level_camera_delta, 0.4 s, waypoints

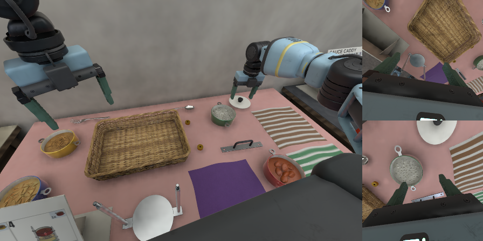R 295 415 568, -1 100 0, 100 1 4, 81. L -221 214 241, 0 100 0, 73 0 68, 110. Base. Head -18 46. Camera 1367, 0 72 70, 100 0 0

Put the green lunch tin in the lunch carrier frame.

R500516501501500500486 L456510505500470500500 B499500500
